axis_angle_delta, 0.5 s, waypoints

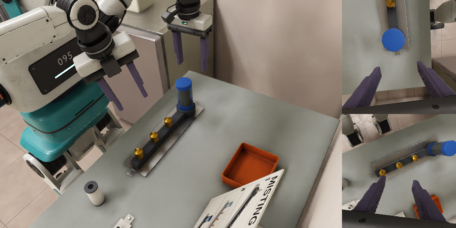R 369 6 237, 6 21 -98, 52 83 21, 59. L 375 288 170, 0 0 -100, -100 -1 0, 81. Base. Camera 797 -348 695, -46 54 -70, 82 56 -10

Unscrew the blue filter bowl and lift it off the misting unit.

right position: -0.2 1.2 -2.5; rotation: 0.46 0.20 -0.87 20.6
left position: 0.2 -3.6 0.0; rotation: 0.00 0.00 -1.00 55.3
base: 0.0 0.0 0.0
